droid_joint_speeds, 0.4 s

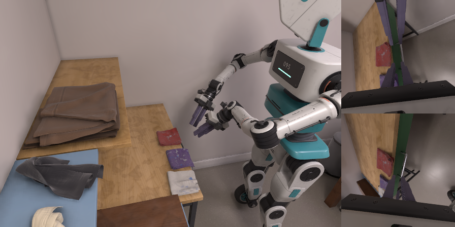R joints 23 60 -53 112 -132 34 123, 475 -188 821, 52 46 -72, -77 -11 -63, 20. L joints 64 7 -104 96 -158 69 20, 468 -96 819, 59 -25 -77, -81 -12 -58, 20. Torso joints 409. Base. Camera 736 825 1575, -10 -83 -55, -99 10 3

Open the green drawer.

[0.04, -0.10, -0.01, -0.05, -0.06, 0.13, 0.03, 0.84, 0.01, 0.02, 0.03, 0.05, 0.01, 0.08, 0.04, 0.81, 0.000, 0.000, 0.000, 0.000]
